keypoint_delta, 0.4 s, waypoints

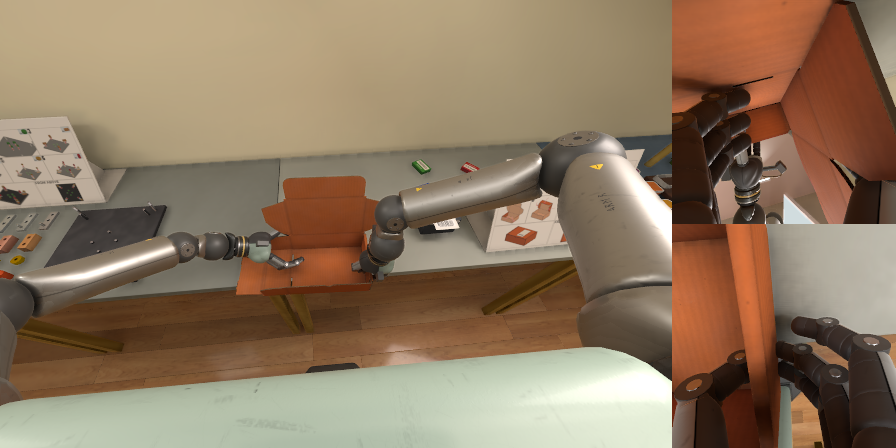R 106 686 323, -1 98 20, 100 0 6, 3, tips 0 -23 142, 23 15 143, 0 -2 145, -23 -3 145. L -127 668 388, 85 47 24, -9 -33 94, 60, tips 0 40 145, 23 -38 146, 0 -38 147, -23 -38 147. Base. Head -5 54. Camera 714, 0 81 58, 100 0 0

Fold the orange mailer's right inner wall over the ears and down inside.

R496509502504499499496500499t500523491i500500500m500487493r500487493 L499521495499503497499501506t500499500i500471499m500501500r500501500 B500500500
